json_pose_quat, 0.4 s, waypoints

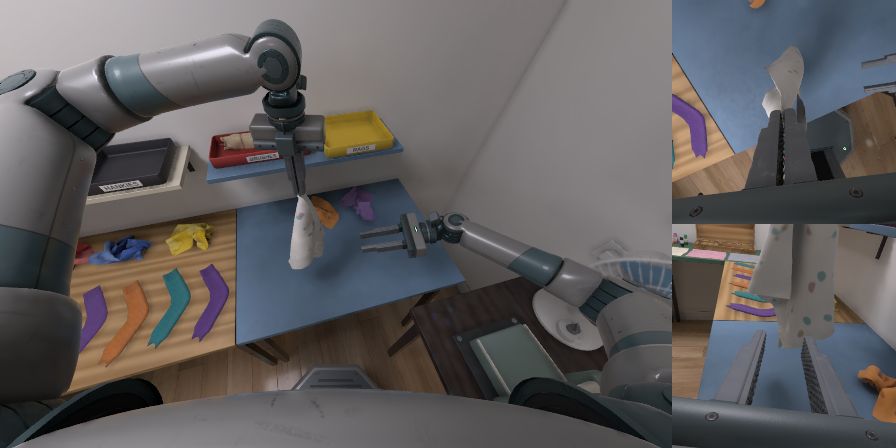R 513 -90 231, -2 97 -24, 100 2 -1, 40. L 525 84 444, 4 0 -100, -4 -100 -1, 3. Base. Head 0 52. Camera 131 -2 807, 62 0 -79, 0 -100 0
{"right": {"position": [0.513, -0.090, 0.231], "rotation": [0.443, -0.551, -0.562, -0.429], "gripper": 0.040}, "left": {"position": [0.525, 0.084, 0.444], "rotation": [0.002, -1.000, 0.022, -0.018], "gripper": 0.003}, "base": [0.000, 0.000, 0.000], "head": [-0.001, 0.902]}

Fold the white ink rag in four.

{"right": {"position": [0.539, -0.071, 0.236], "rotation": [0.500, -0.482, -0.603, -0.392]}, "left": {"position": [0.525, 0.085, 0.446], "rotation": [-0.002, -0.984, 0.180, -0.008], "gripper": 0.006}, "head": [-0.001, 0.901]}
